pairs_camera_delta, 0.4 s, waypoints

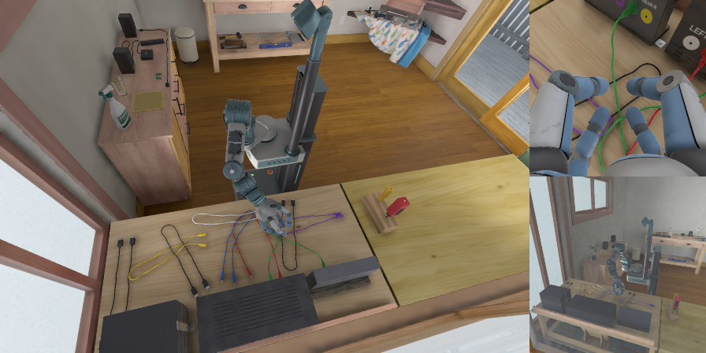R 77 222 1033, 59 74 33, -81 55 21, 37, tips 0 -28 158, 28 0 158, 0 28 158, -28 0 158. Base. Camera 1083, 7 -57 -82

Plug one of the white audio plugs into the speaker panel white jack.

position x=-57 y=-44 z=+48 rotation rx=+2.1 ry=-15.3 rz=-20.7 grip=+1 thumb thumb_x=+0 thumb_y=+0 thumb_z=+0 index index_x=+0 index_y=+0 index_z=+0 middle middle_x=+0 middle_y=+0 middle_z=+0 ring ring_x=+0 ring_y=+0 ring_z=+0 | base forward=+0 left=+0 turn_left=+0.0
